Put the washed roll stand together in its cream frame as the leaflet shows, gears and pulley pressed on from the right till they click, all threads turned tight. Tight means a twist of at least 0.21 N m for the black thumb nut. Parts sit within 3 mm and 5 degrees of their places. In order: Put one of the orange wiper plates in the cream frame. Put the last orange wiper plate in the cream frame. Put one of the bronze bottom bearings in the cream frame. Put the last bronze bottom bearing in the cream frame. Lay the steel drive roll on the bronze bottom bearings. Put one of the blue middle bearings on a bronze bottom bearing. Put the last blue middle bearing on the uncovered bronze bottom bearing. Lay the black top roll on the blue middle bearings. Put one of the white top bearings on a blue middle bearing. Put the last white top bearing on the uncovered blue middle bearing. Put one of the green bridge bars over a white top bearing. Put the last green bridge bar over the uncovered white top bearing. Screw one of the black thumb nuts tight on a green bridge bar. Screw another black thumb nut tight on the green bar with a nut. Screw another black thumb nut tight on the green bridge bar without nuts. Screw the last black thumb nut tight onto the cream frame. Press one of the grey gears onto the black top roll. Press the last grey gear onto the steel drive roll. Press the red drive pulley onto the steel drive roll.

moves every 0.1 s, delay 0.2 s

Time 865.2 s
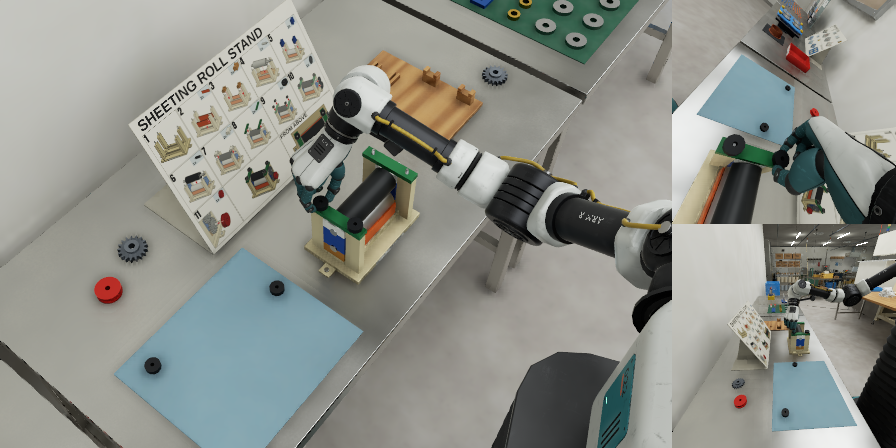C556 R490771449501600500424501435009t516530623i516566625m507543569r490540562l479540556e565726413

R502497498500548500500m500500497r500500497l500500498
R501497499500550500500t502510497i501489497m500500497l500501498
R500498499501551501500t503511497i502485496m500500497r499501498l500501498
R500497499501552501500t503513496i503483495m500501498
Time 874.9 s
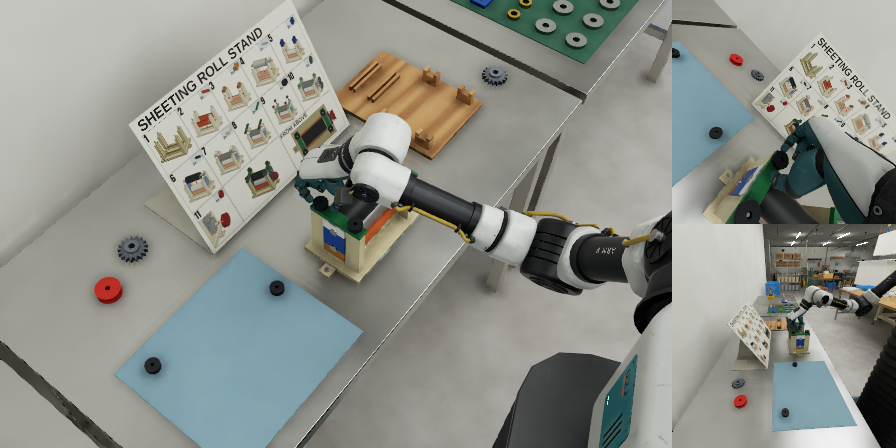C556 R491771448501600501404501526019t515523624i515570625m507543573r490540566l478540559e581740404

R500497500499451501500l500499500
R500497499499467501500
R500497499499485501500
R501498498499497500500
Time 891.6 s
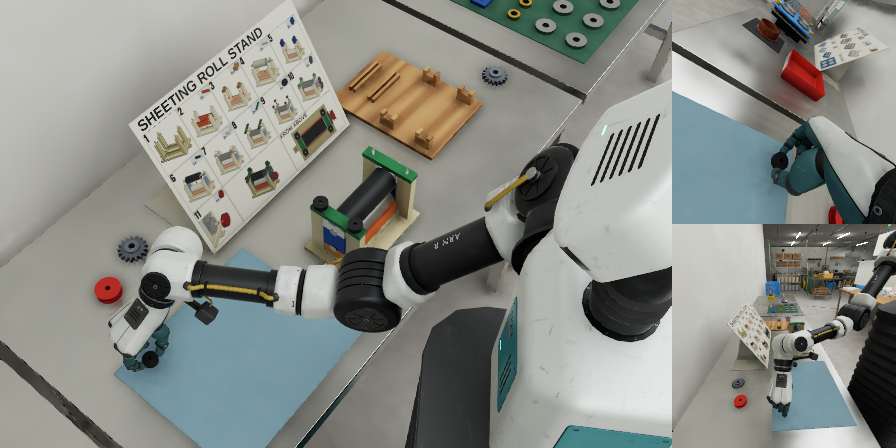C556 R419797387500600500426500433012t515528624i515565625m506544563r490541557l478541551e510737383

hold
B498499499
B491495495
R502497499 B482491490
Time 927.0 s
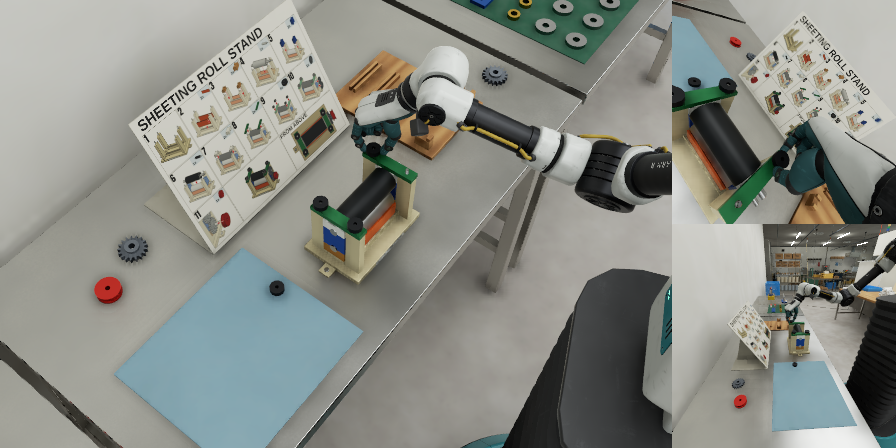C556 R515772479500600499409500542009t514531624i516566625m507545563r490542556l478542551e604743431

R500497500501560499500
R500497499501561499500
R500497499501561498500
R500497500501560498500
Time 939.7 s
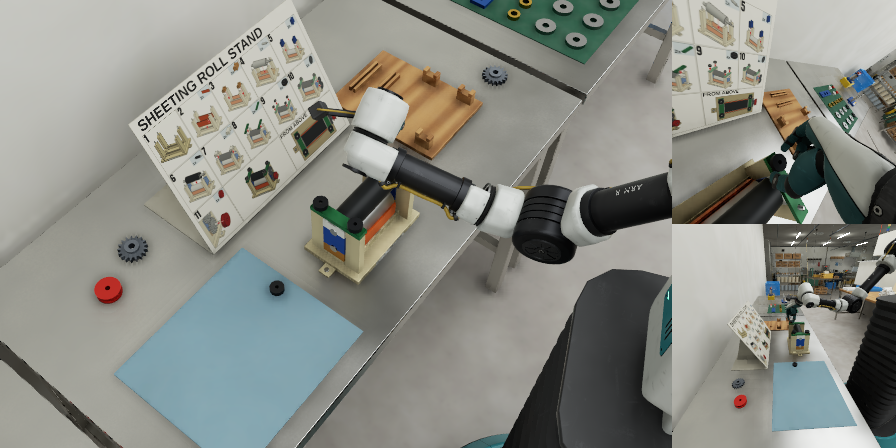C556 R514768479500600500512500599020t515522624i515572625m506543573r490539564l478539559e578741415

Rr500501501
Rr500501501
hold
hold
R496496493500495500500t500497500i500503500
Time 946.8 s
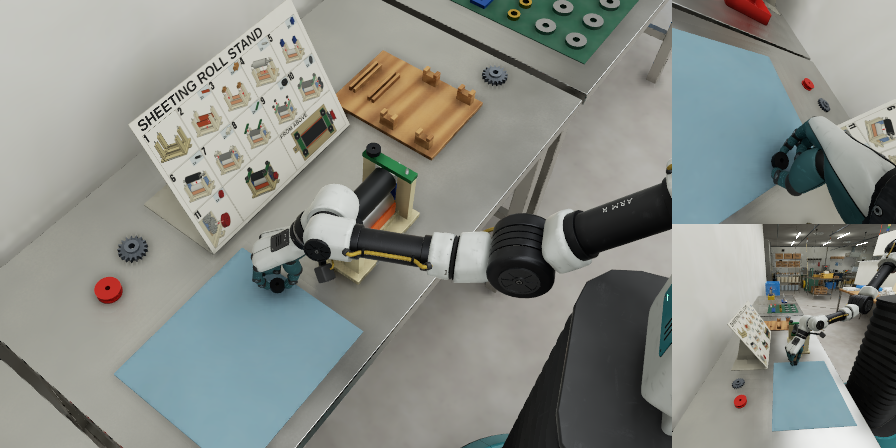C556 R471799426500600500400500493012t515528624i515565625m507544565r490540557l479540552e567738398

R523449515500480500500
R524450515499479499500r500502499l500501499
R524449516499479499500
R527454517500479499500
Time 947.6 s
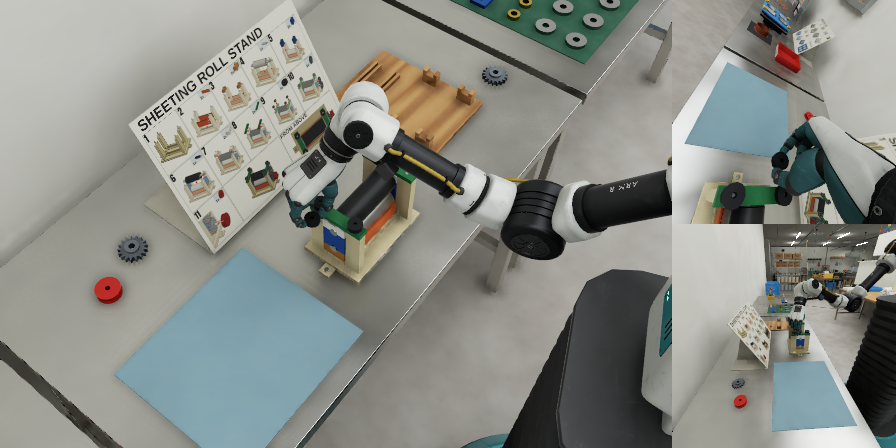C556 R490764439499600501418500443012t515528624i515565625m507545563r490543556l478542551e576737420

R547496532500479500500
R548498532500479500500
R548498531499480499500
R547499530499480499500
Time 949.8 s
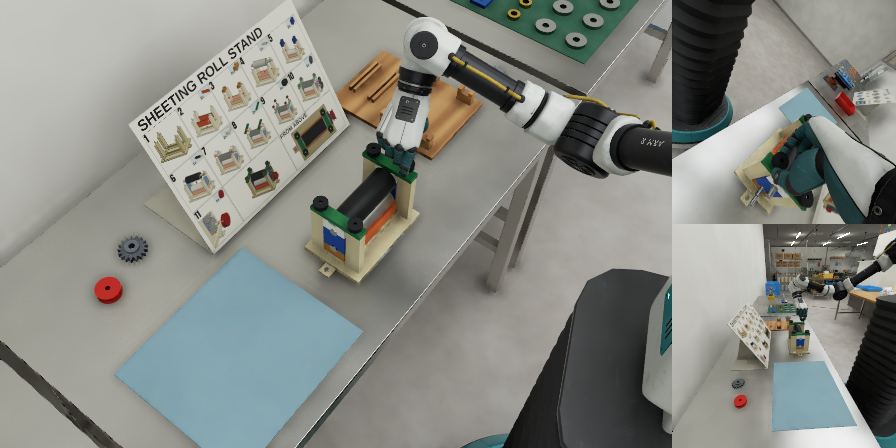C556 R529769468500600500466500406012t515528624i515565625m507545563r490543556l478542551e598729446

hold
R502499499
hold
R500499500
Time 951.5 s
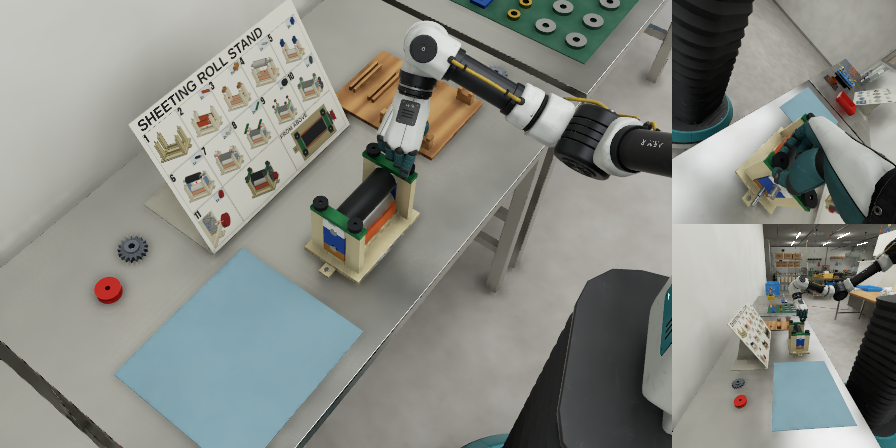C556 R529770468500600500465500406011t514529624i515565625m507545563r490543556l478542551e599729446

R501499499500525500500
R501499499500527500500
R501498499501528500500
R501498499501528501500
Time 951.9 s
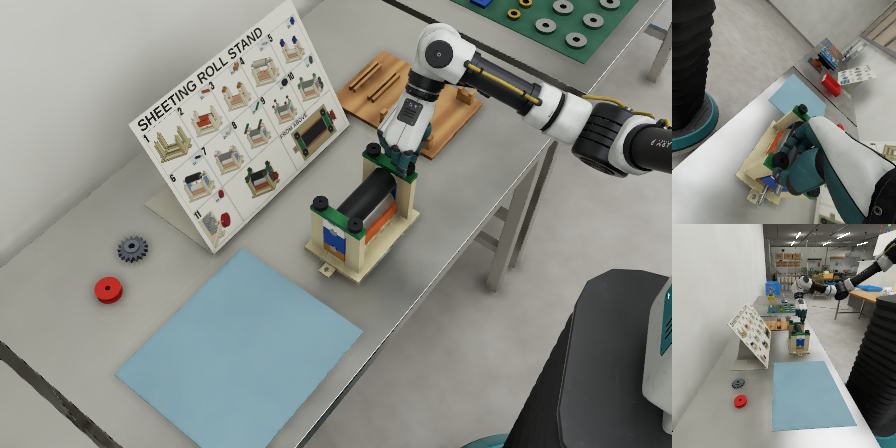C556 R529770467500600499439500421011t513529624i515565625m507545563r490543556l478542551e610730448

R501499499500528501500
R501499499500531500500
R500499499500535500500
R500499499501540500500
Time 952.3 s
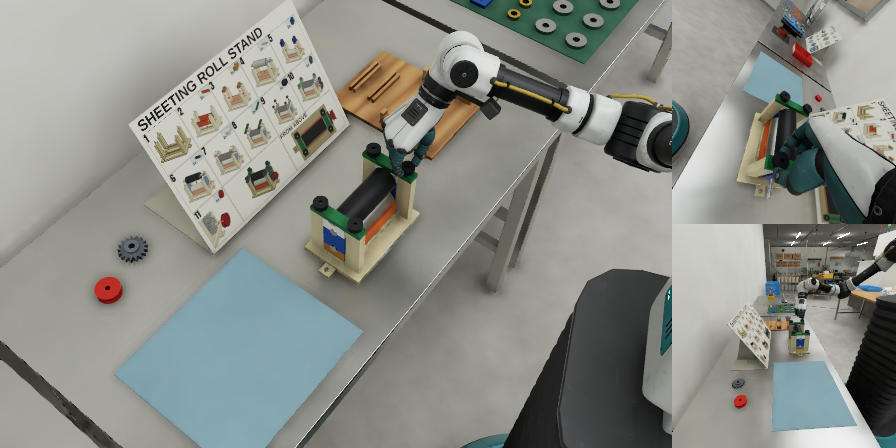C556 R530770467500600499413500450010t513530624i515565625m507545563r490543556l478542551e622730449

R500499499501544500500
R500499499500548500500
R500499499500551500500
R500499499501553500500
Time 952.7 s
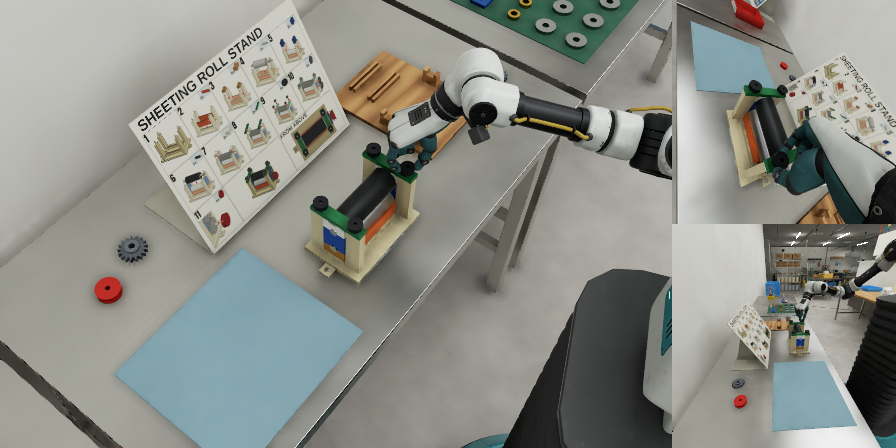C556 R529770467500600500400500504010t514530624i515565625m507545563r490543556l478542551e628736441

R500499499501554499500
R500499499500554499500
R500499499500554499500
R500499499500554499500
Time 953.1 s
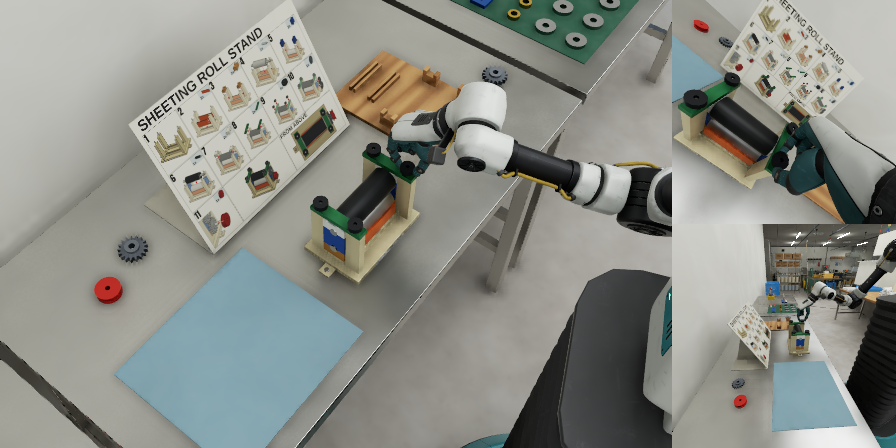C556 R529770467499600499429500570010t514530624i515565625m507545563r490543556l478542551e616750420

R500499499500554498500t505522493
R500499499500554498500
R500499499501552498500t503517495i502483495
R500499499501544499500t500506499i501494499
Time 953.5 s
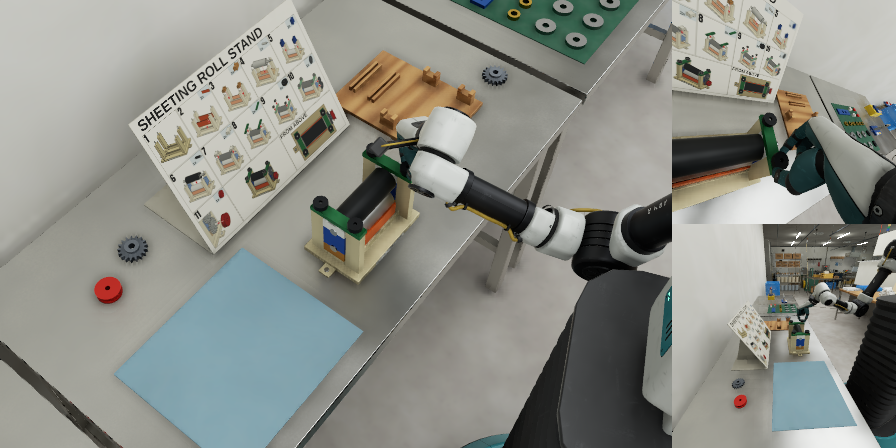C556 R529770467499600499496501600011t515529624i515564625m507545563r490543556l478542551e595750408

R500500499500530499500t499499500i500501500
R501501499500497500500t500497500i501503500
R501501499500463500500t501497500i500504500
R502500499500444500500
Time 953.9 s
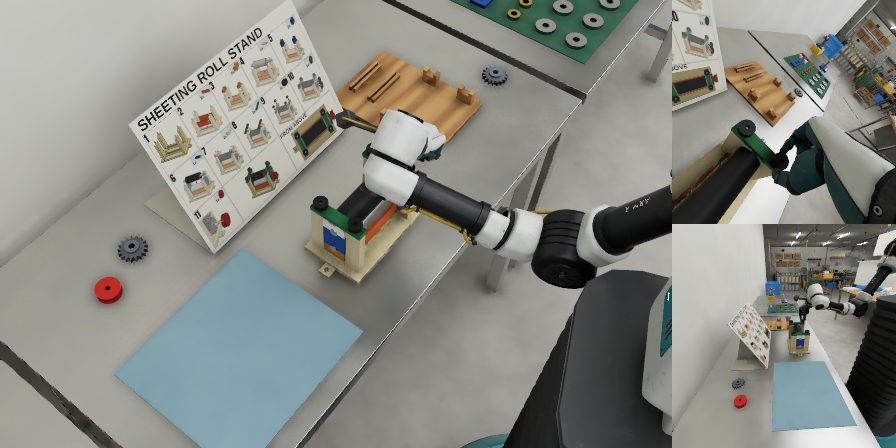C556 R529771468500600500546500589013t514527624i515566625m507545563r490543556l478542551e586747407

R502497499500440500500
R500497499500439501500t500499500m500499502r500499501l500499501
R499497499500438501500m500499505r500499502l500500503
R499498499500440501500m500498507r500498506l500499504
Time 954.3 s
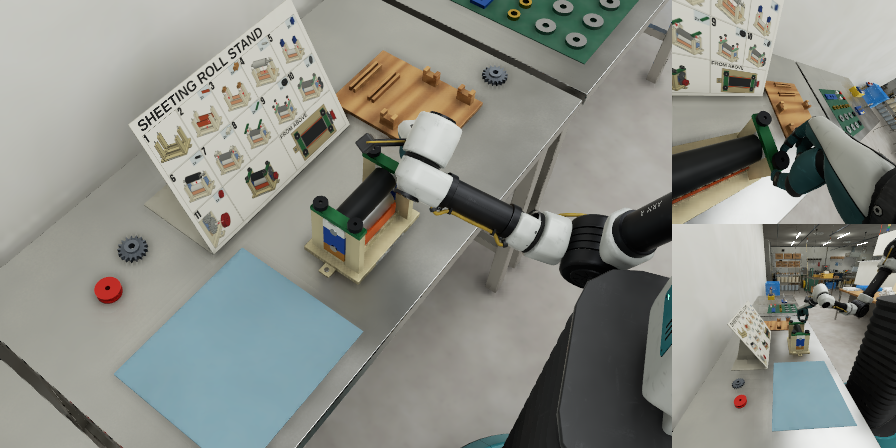C556 R530771468501600499475501597017t514525624i515569626m507545563r490543556l478542551e606752412

R499498498500441501500m499499507r500499504l500499503
R499497498499442501500m499500506r500497504l501497504
R500497498499443501500m500500502r500498503l501498503
R500497498499446502500m500501502r500499503l501499503
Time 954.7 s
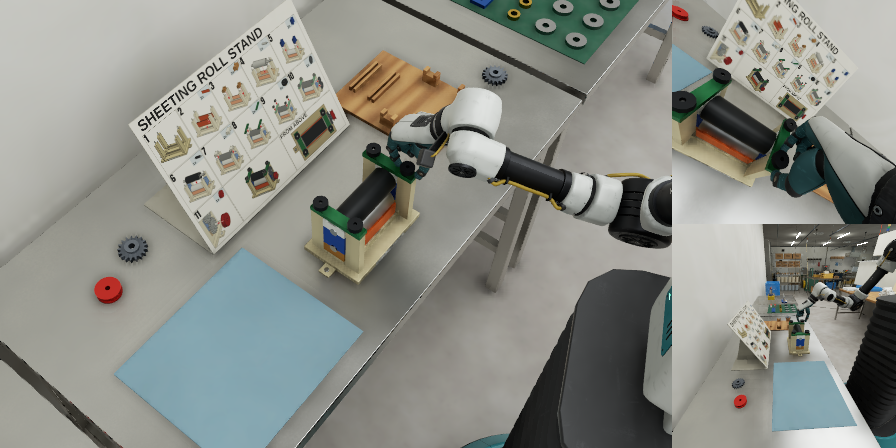C556 R530772468501600500412501548017t514524624i515569626m506543571r490541561l478541555e625743433

R499497498499448502500
R498497499499449501500t501502500i500498500r500501502l500500502
R498497499499449501500t501508498i501491498r500501501l500501500
R499497499499448501500t501504500i500496500m500500501r500501501l500500501
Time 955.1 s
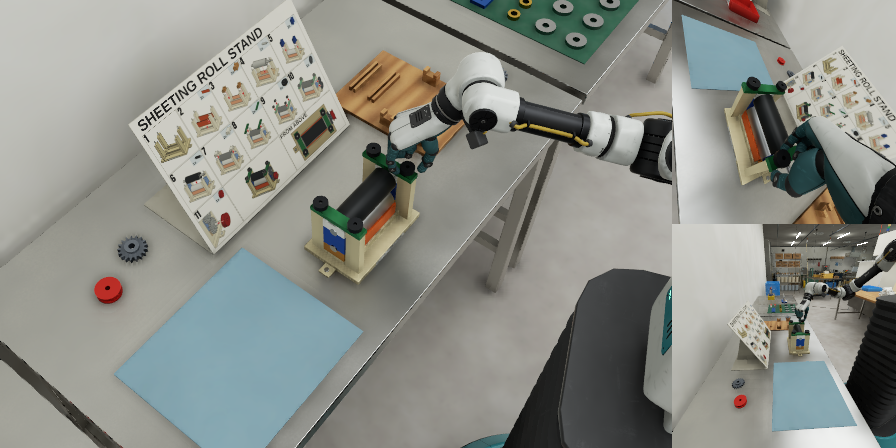C556 R530772468501600501403501476018t514524624i515570626m506544573r490539564l479539559e624731447

R499497499499446501500t500505499i500493498m500499500l500500499
R500497498499447500500t501512497i502485496m500500497r500501498l500500498
R500497498500482500500t501520493i503478492m500500497r500500497l501500497
R500497499500525500500i503480493m500500497
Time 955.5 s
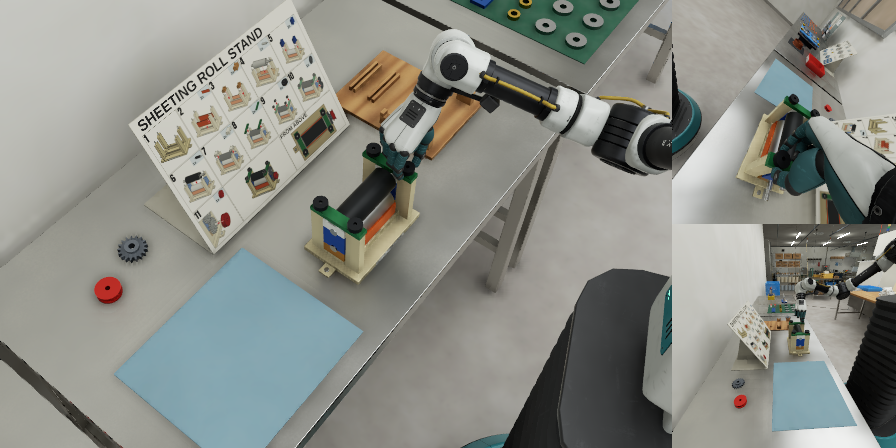C556 R529772468500600500443500418011t516529624i515567625m506543574r490540565l479539559e604730446

R502497499500549500500t501521493i503481494m500500497r500500497l501501498
R502497499500552500500m500500497l500500498
R501497499500552500500i504480493m500500497r499500497l500500498
R499497499500551500500t503518494i503478492m500500497r499500497l500500498
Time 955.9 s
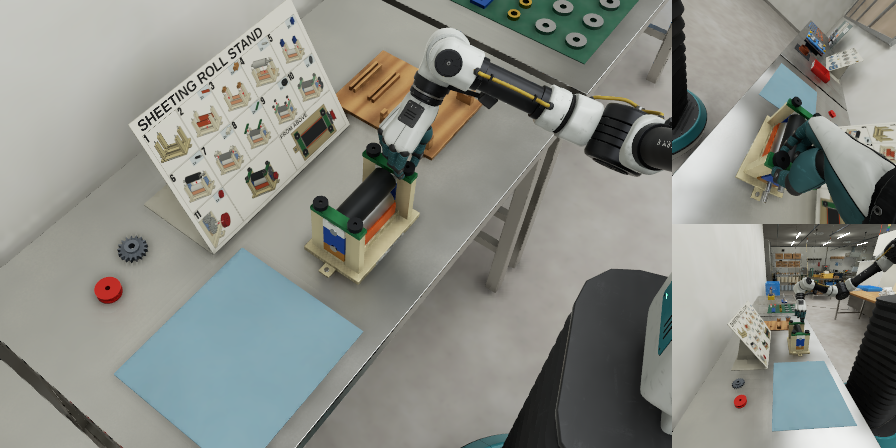C556 R530772468500600500422500438009t515530623i515566625m506544569r491540562l479540556e619731448

R499497498501551501500t503517494i502480493m500500497l500501498
R499497498501553501500m500500497r500501497l500501498
R500497499501554500500t502517494i503482494l500501498
R500497499501556500500t502517495m500501498r500501498
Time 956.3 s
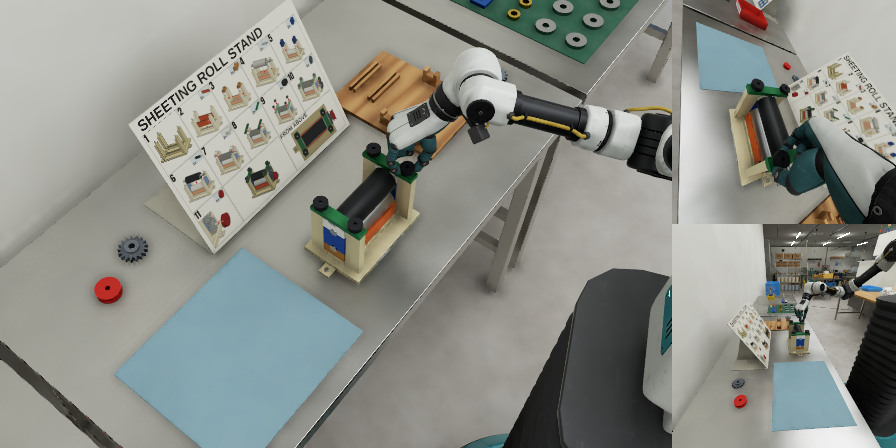C556 R530772467500600499400500504009t515530624i515565625m506544565r490540559l479540553e628737441

R499497499501557500500r500501499l500501499
R499497499501559499500m500501499
R500497499501560499500
R500497499501560499500t502518494r500502499
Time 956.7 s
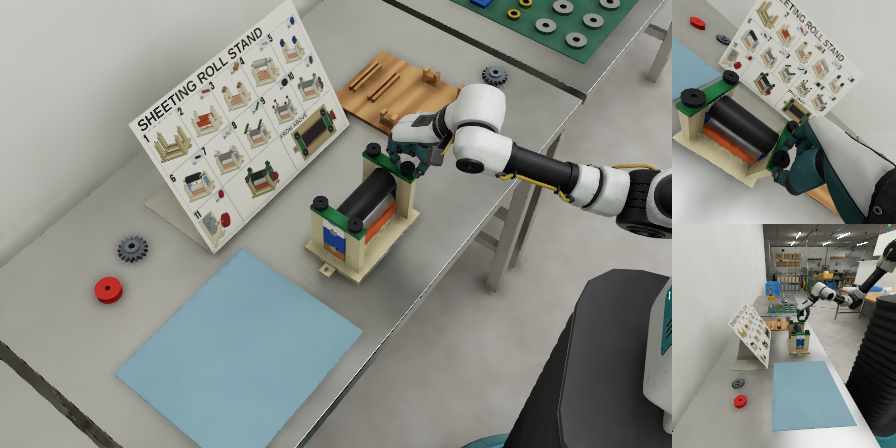C556 R530771468499600499431500573010t515530624i516565625m506545563r490542557l478541551e614750419

R500497499501560498500t501515495i501485495r500501499
R500497499500560498500t500507498i500494498
R500497499500557499500t500499500i500501500r500499501
R500497499501523499500t500498500i501503500
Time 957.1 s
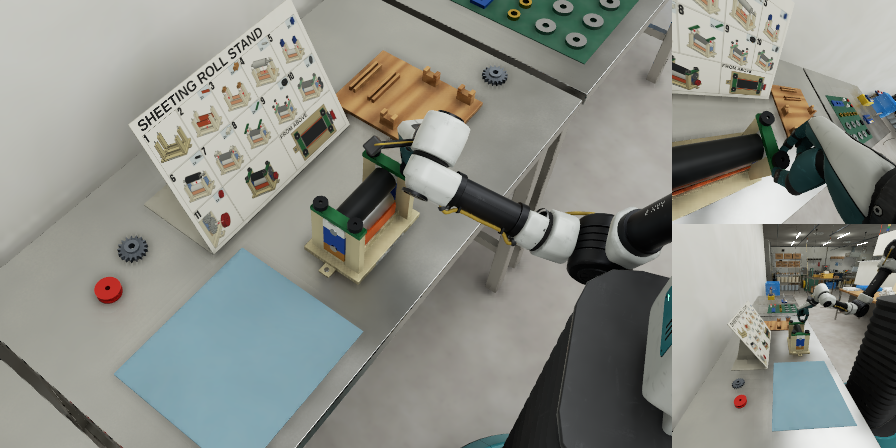C556 R529772467499600499508501600011t515529624i515565625m506545563r490543556l478542551e592750407

R500497499501478499500t501498500i501503500
R502498499500449500500t501499500
R502498499500440501500i500499500
R501498499500439501500i500499500
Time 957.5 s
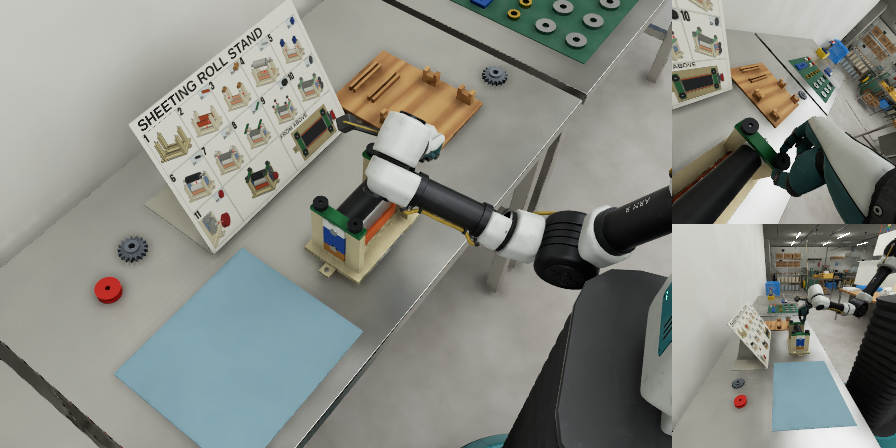C556 R529771468500600499520500598015t515526624i516568625m506545563r490542557l478542551e594750408

R500498499501439500500
R499498498500439501500t500499500m500499502r500499501l500499501
R499498497500440501500i499501500m500499505r500499502l500500503
R499498497499442501500m500499505l500500503
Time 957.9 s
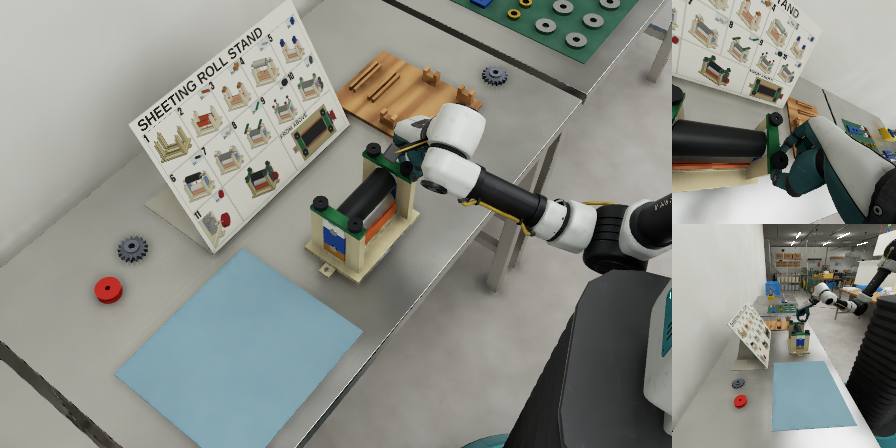C556 R530771468501600500441500581015t515526624i516567625m506545563r490542557l478542551e616750421

R499498497499444501500t500499500r500500502l500500502
R499498498499445501500r500500502
R500497498499447501500i500501500m500500502r500500503l500500501
R499497498499449501500t500504500i500502500m500500506r500499506l501498505
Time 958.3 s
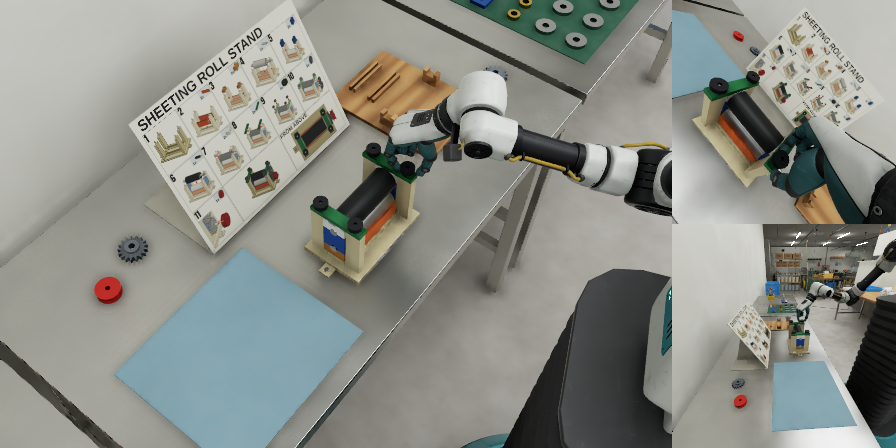C556 R530772468501600501401501515017t515524624i515568625m506544568r490541559l478541554e627736442

R499497498499449501500
R499497498499448501500t500504500i500502500
R499497498499446501500i500497500
R499498498499443501500t500499500i500501500
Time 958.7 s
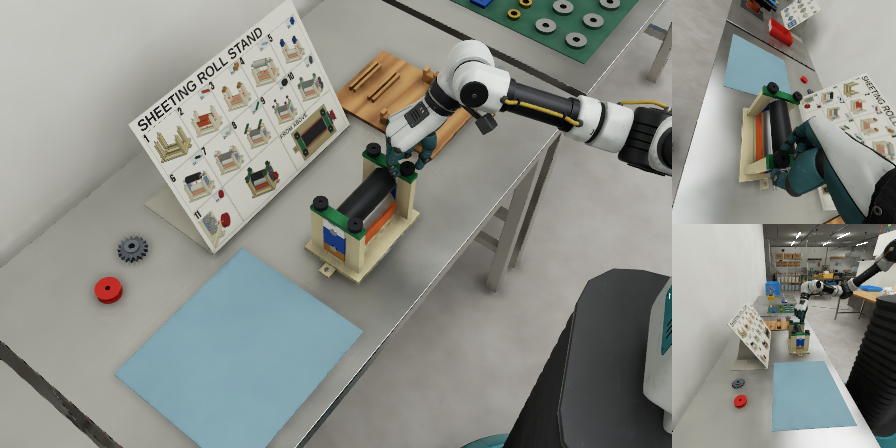C556 R530771468501600501415501447014t515527624i515571625m506543573r490540565l479539559e617731448

R499497497499456500500t500501500i500497500
R499497497499478500500t500504499i500496499
Rt501513497i501488498m500500498r500501498l500500498
Rt501521494i502482495m500500497r500500497l501500497
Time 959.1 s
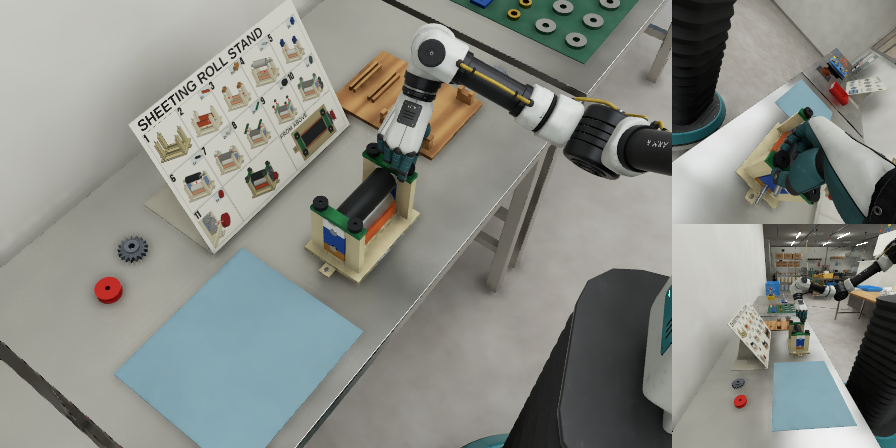C556 R529771468500600500464500407014t515528624i516570625m506543574r490540566l479539559e598730445

Rt502521493i503482495m500500497
R500498498500507500500t503522493i503481494m500500497r500500497l501501497
R500498498500528500500m500500497r500500497
R501498498500547500500m500500497l500500498
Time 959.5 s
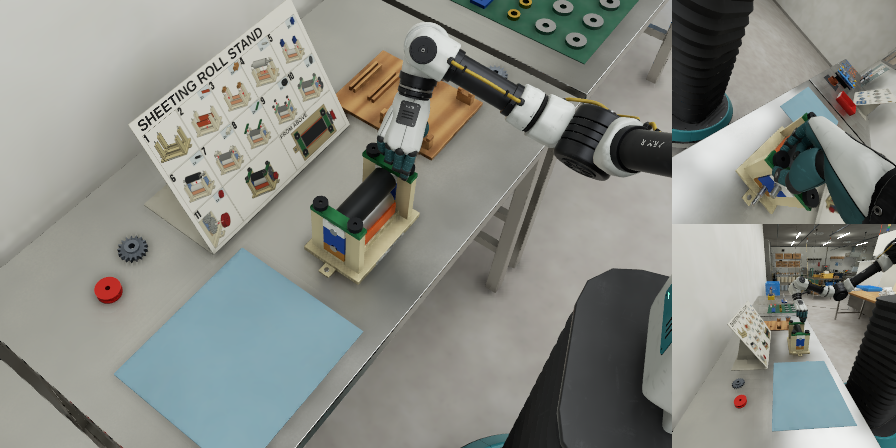C556 R529771468500600500465500406009t515531624i516566625m507544571r491540563l479539556e599730445

R502498498500553500500m500500497r500500497l500500498
R501498498500552500500
R500498498500551501500m500500497r499501497l500501498
R499498498500550501500
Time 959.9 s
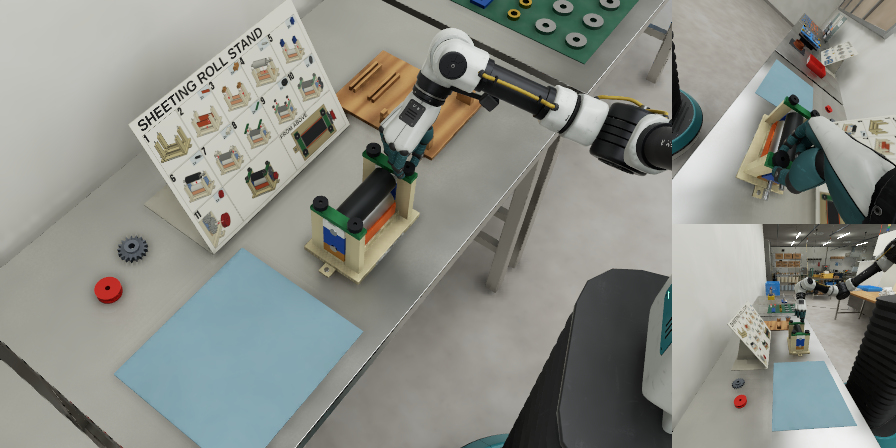C556 R530771468501600500418501443009t514531624i516566625m507544567r491540559l479540553e620731448

R499498498500551501500t504520493i502482494m500501497
R499498499501553500500t504519493r500501499l500501499
R499498499501555500500t504519494i502483495
R499498499501556500500r500502499
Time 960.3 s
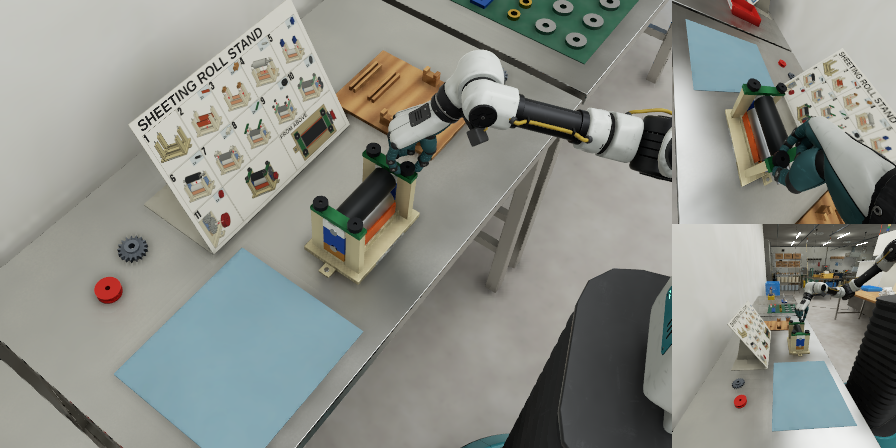C556 R530771467500600499400500509009t515531624i516566625m507544564r490541557l479541552e628738440

R499498499501557500500
R499498500501559499500
R499499500501561498500t503519494i501484495
R499498500501561498500t502518494i501486495
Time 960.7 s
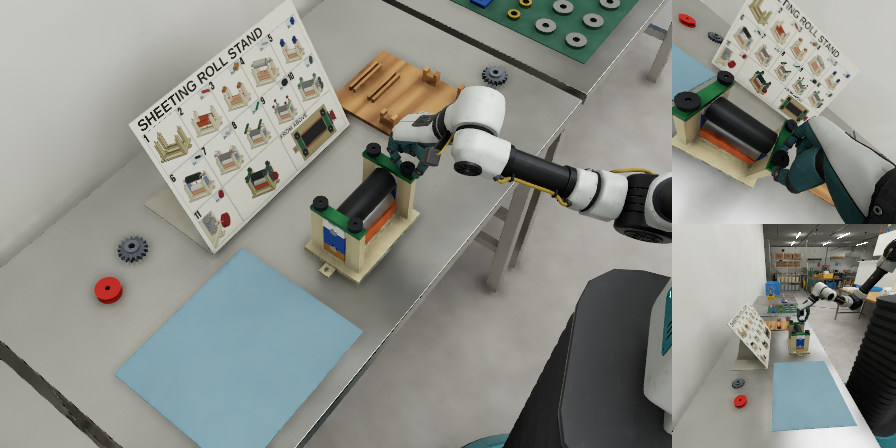C556 R530771467499600499435500576010t516531624i517566625m507545563r490543556l478542551e613751418

R499498500501561499500t501513496i500490497
R499498500501560499500t500504499i501497499
R500498500501550499500t500499500i501502500
R500498499500510499500t501498500i501504501
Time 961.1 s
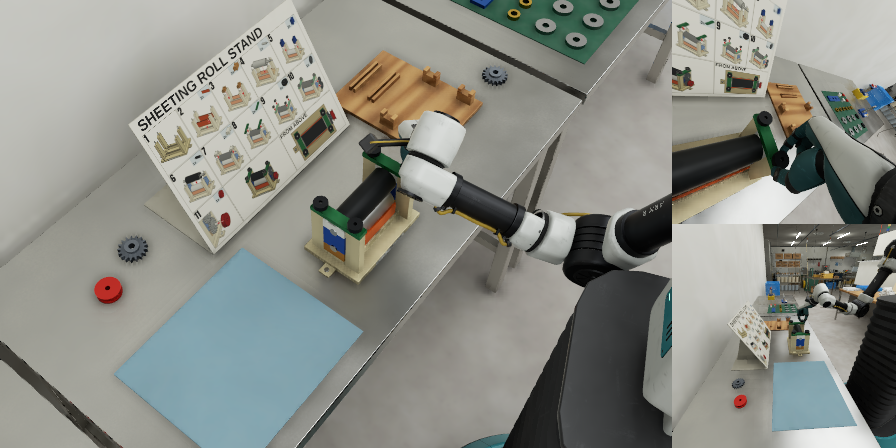C556 R529771467499600499514501599011t515529624i516565624m507545563r490543556l478542551e591749407

R501498499500468499500t502498500
R502498499500445499500i500501500
R502497499501440500500i500498500
R501497499501440500500
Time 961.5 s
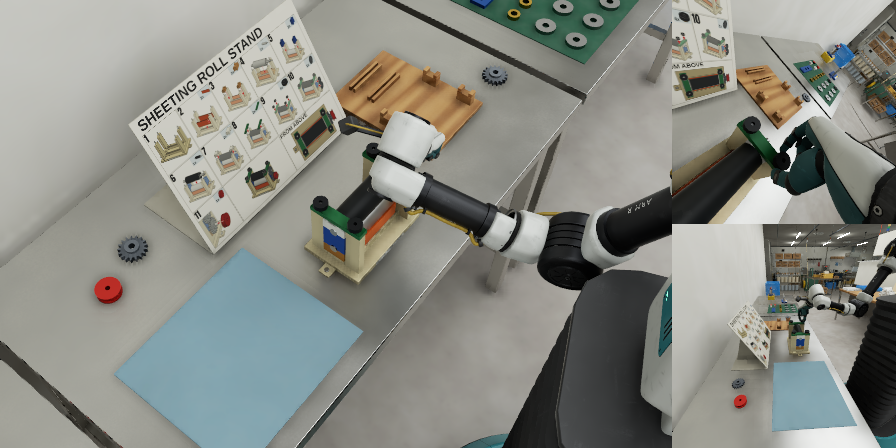C556 R529771468500600499513501599016t516526625i517569625m507545563r490543556l478542551e596751408

R500498499501440500500i500499500
R499498499500440501500t499498500m500500501r500500501l500500501
R500498498499442501500i499501500m500499505r500499502
R500498498499442500500i499502500m500499506l500499501
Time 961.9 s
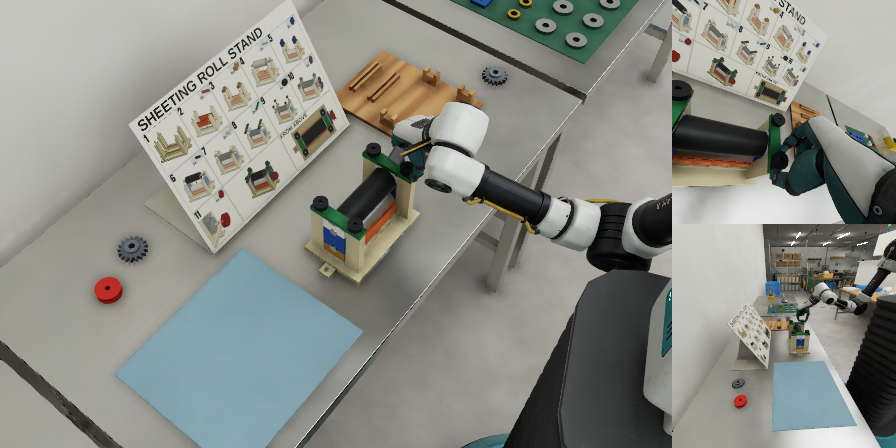C556 R530771468501600500436500577015t516526625i517567625m507545563r490543556l478542551e617749422

R500498498499444500500r500500502l500499501
R500498499499446501500m500500502r500500502l500500502
R500498499499449501500m500500503l501498503
R499498500499450501500t499502500m500500505r500498507l501498507
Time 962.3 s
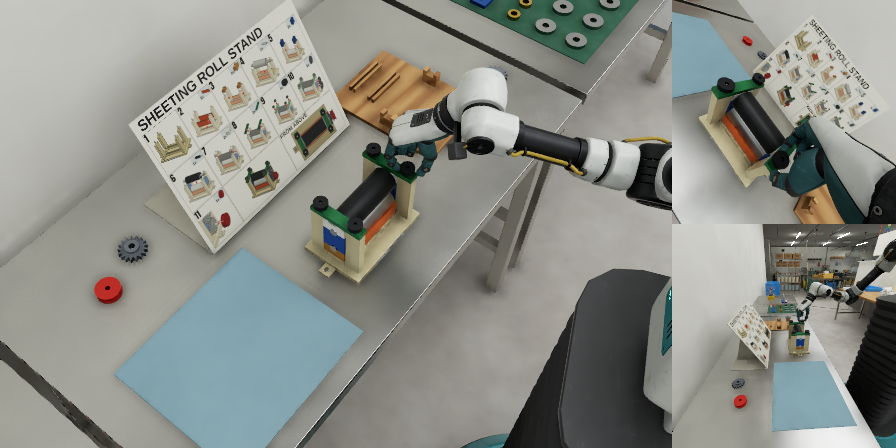C556 R530771467501600500400501508017t516524625i516569625m507544569r490542559l478541553e628735443

R499498500499450501500t500508498i500494499m500500504r500498506l501499505
R499497500499449501500t501515496i501487497m500500499r500499502l500501501
R499497499499446500500t500503500i500501500m500500501r500500502l500500501
R499497498500450500500t500504500i501494499m499500500r500501500l501500500
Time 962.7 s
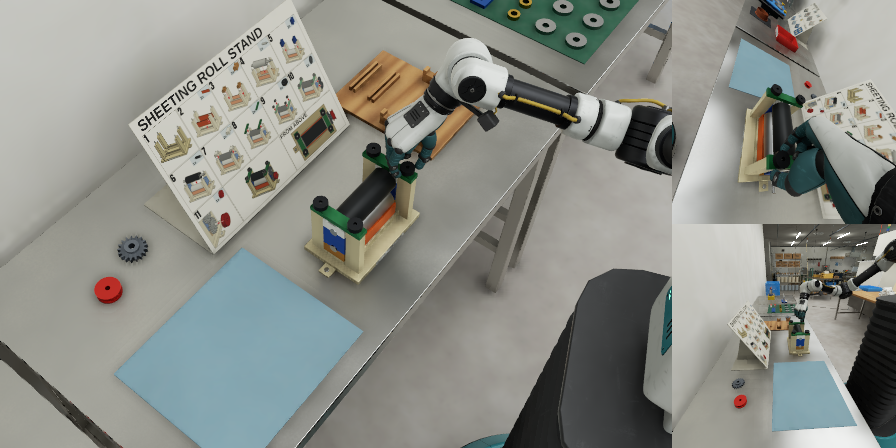C556 R530771468500600500418500442012t515528624i515567625m507543573r490540565l479539559e616731448

R500497498500486500500t500512497i502486496m500500498r500501498l501500498
R501498499500528499500t501520493i503479493r500500497
R502498499500550499500t500521492i502482494m500500497r500500497
R502498499500552501500t501522493i502481494m500500497r500500497l500500498
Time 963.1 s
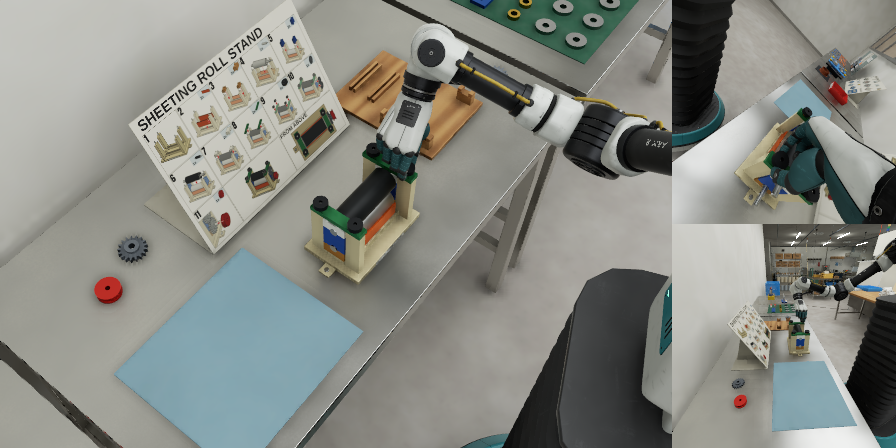C556 R529771468500600500447500415010t516529624i516565625m506543571r490541564l479539557e608730447

R501498499500551501500t503521493m500500497l500500498
R500498499500551500500i503480493m500500497r500500497l500501498
R499498499500551500500t504519494m500500497l501501498
R499498499501553500500t503518494i503481494m500500497r500501497l500501498
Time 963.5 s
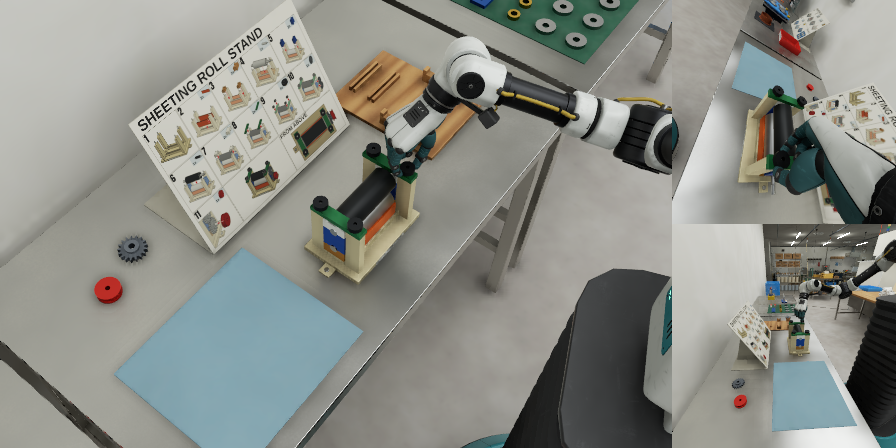C556 R530771468501600499405500470009t514531624i515566625m507543568r490541560l479540555e626732446

R499498499501555500500
R499498499501556500500m500501498l500501498
R499498500501557500500t503518494i503482494r499501498
R499498500501560499500m500501499l500501499
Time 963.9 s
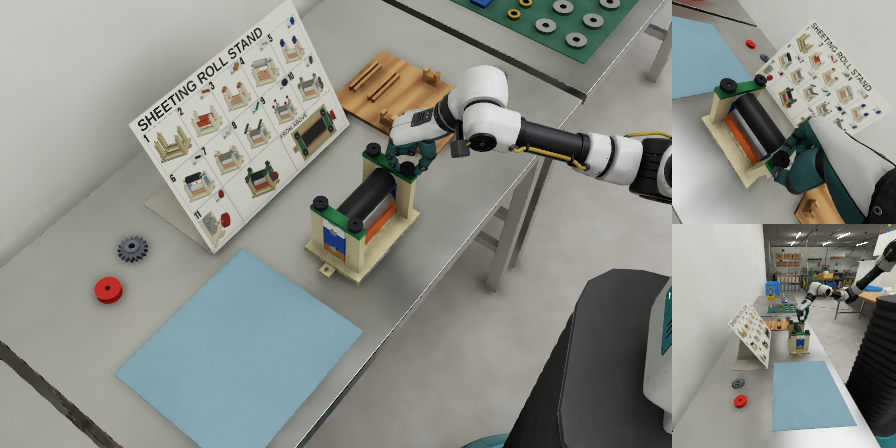C556 R530771467500600499409500542009t515530624i515566625m507543564r490541557l478541552e624745430

R500498500501561498500i502483495m500501499r499501499
R500498499501561498500
R500498499501561498500t502516495i502486496r500501500
R500498500501560498500t500506499i501495499
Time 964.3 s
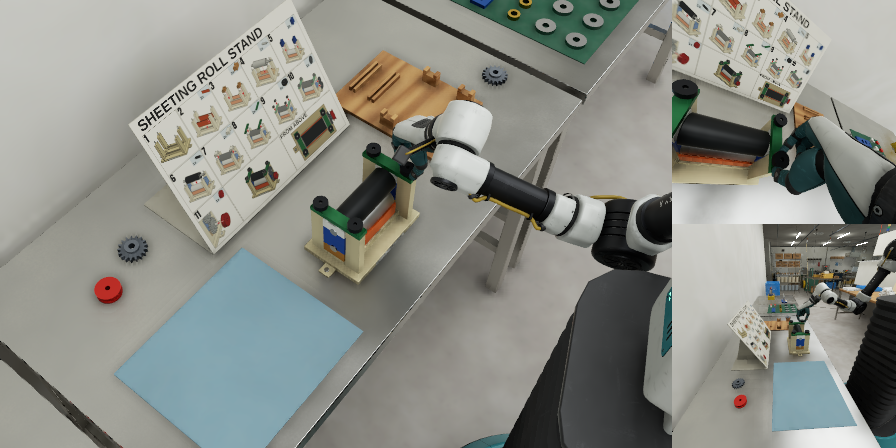C556 R530771467499600499468501595010t515530624i516565625m507545563r490542556l478542551e603752410

R500497500501555499500t500499500i501501500m500499501r500499500
R500497499501519499500t500498500i500503500r500499500
R500498499500475499500i500503500
R502499499500448499500
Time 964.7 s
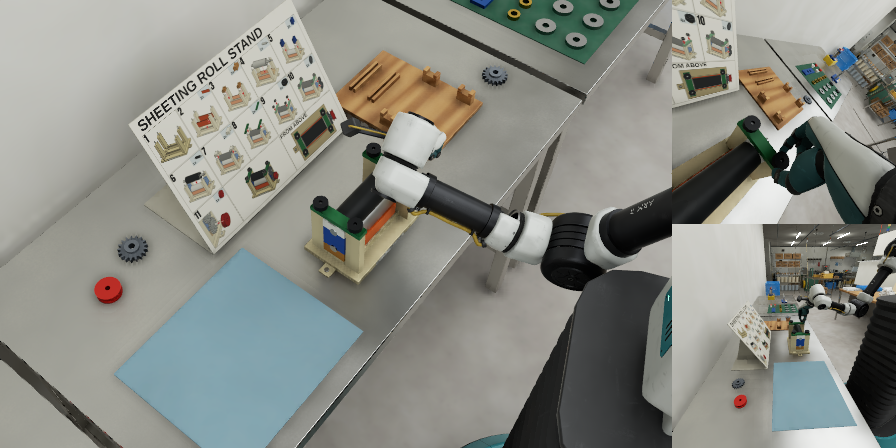C556 R529771468499600500543500591013t514527624i516566625m507545563r490542556l478542551e586747407

R503498499500441500500t501500500i500499500
R502498498500440500500
R500498499500439501500t500501499
R499498499500440501500t500499500
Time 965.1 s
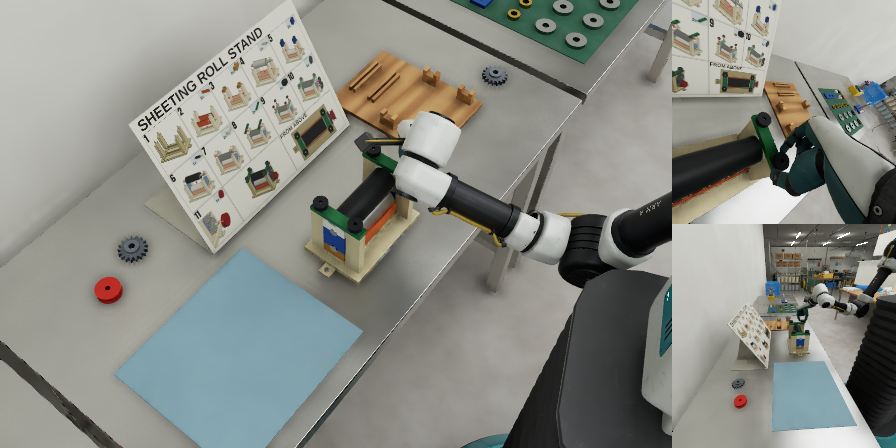C556 R530771468500600500477501597015t516526624i516567625m507544563r490542556l478542551e605752412

R499498498500441501500
R499498498500442501500t499499500
R500498498499444501500
R500498498499446500500
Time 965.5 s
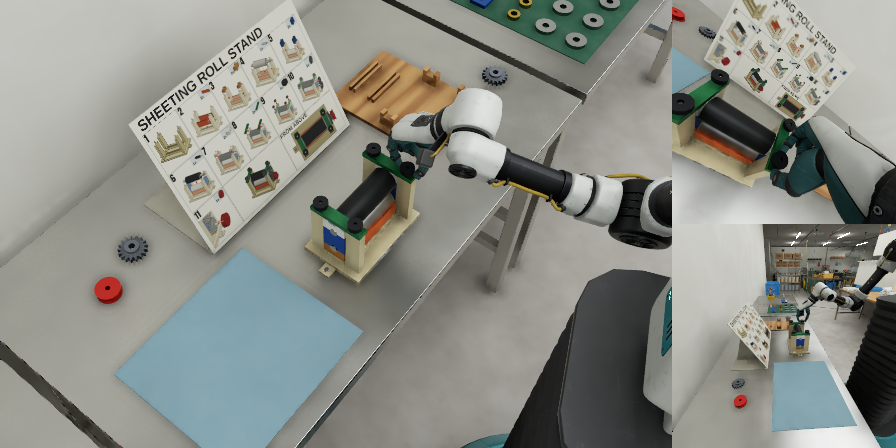C556 R530771468501600501413500549015t516525624i516567625m507544563r490542556l478542551e625743433

R500498499499448500500
R499498499499449501500t500501500i499500500m500499511r500498510l501497509
R499497499499450501500t500507499i500494499m500499510r500498509l501497508
R500497499499449501500t501515496i501486496m500500505r500500504l501499504
